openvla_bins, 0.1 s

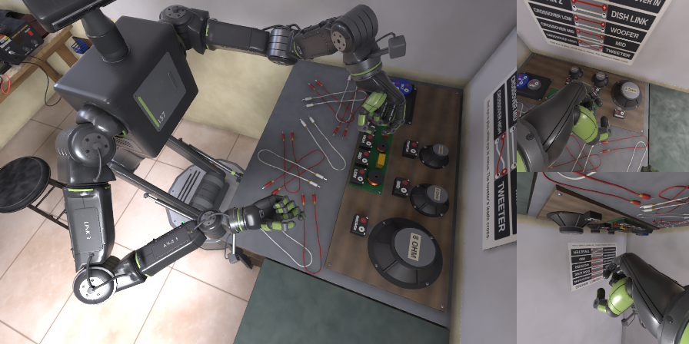R 99 114 603, 74 -4 -67, 64 -25 72, 11, tips 17 29 106, 18 66 108, 6 43 74, -10 40 66, -21 39 59. L 261 -81 568, -10 91 41, -96 2 -28, 11, tips 17 -28 106, 17 -65 108, 6 -44 74, -10 -40 66, -21 -39 59. Base. Camera 807, -9 -46 -88

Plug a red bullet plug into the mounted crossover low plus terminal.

128 135 135 141 127 135 29 128 128 128 128 128 128 128 128 128 128 128 128 128 128 128 128 128 128 128 128 128 30 128 128 128 128 128 128 128 128 128 128 128 128 128 128 128 128 128 128
